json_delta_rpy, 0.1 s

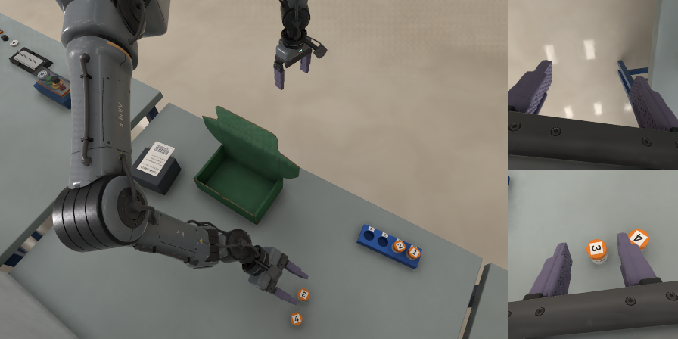R 334 -630 88, 68 -39 -62, -50 -87 0, 56. L 391 -30 208, 0 -4 -100, -81 -59 2, 94. Base. Camera 282 -748 932, -3 48 -87, 100 -6 -7

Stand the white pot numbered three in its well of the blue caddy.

{"right": {"position": {"x": 6.6, "y": -3.3, "z": -9.0}}}
